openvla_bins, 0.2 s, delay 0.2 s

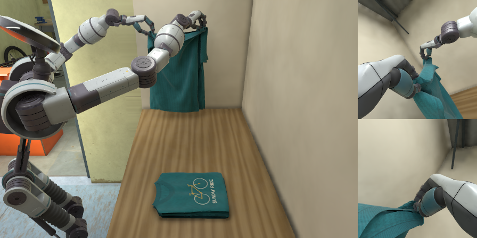R 140 -584 1724, 51 27 82, 39 -92 6, 0, tips 23 53 151, 29 73 154, 6 72 154. L -185 -552 1760, 61 64 47, -77 61 18, 0, tips 22 -53 150, 29 -74 154, 7 -72 154. Base. Camera 994, -1 -88 -48

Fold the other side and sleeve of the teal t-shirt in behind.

128 128 128 128 128 128 0 128 128 128 128 128 128 128 128 128 128 128 128 128 128 128 0 128 128 128 128 128 128 128 128 128 128 128 128
